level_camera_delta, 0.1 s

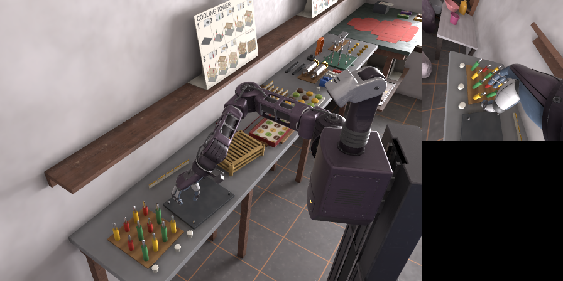R -72 897 840, 1 100 0, -97 1 -25, 36, tips 13 15 104, 20 63 105, 5 65 105, -9 34 55, -18 33 50. Base. Camera 1090, 0 61 79, 100 -1 0

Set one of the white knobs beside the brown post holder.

R501561503501512501498t500500501i500500501m500499500r500500500l500500500 B500500500
